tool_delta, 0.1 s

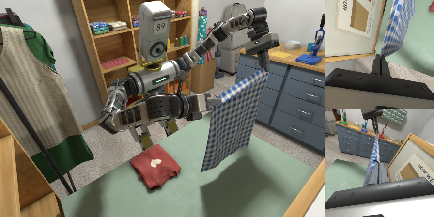R 148 323 483, 86 26 45, 51 -54 -67, 2. L 382 307 669, 12 82 -56, -52 53 67, 2. Base. Camera 1523, -4 57 82, 100 7 0

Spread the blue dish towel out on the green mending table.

R493487504501499503498 L498511504497500499498
